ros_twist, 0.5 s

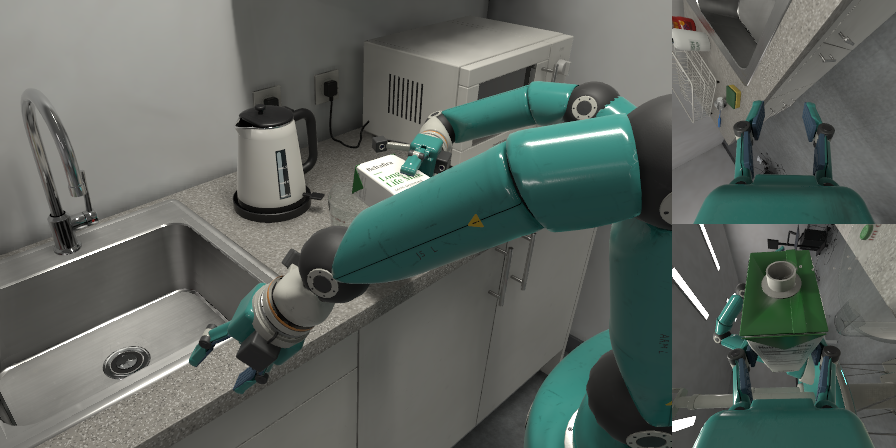R 532 64 200, -43 90 -7, 14 -1 -99, 59. L 409 509 168, 55 30 -78, -60 -52 -61, 50. Camera -55 732 666, 64 -56 -52, -66 -75 -1

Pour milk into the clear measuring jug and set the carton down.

right_twist: {linear: {x: 0.002, y: 0.000, z: -0.002}, angular: {x: -0.03, y: -0.18, z: 0.00}}
right_gripper: {position: 0.050}
left_twist: {linear: {x: 0.000, y: 0.000, z: 0.000}, angular: {x: 0.00, y: 0.00, z: 0.00}}
left_gripper: {position: 0.050}
